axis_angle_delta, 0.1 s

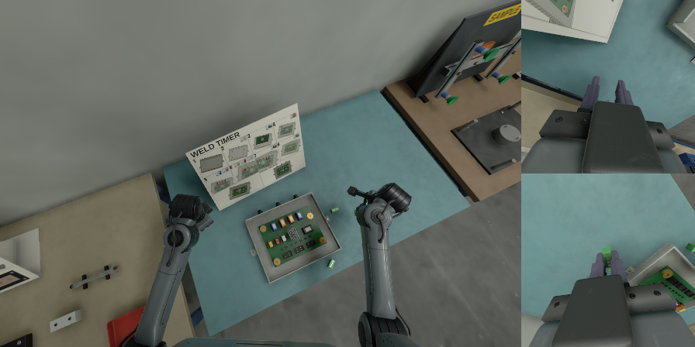R 378 -368 929, 0 -1 -100, -96 29 0, 14. L 330 209 937, 0 0 -100, -73 -68 0, 32. Base. Camera 216 2 1714, 36 1 -93, 3 -100 0

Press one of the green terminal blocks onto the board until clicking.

right position: -2.4 3.8 -0.1; rotation: 0.06 0.00 1.00 8.8; gripper: 0.7
base: 0.0 0.0 0.0
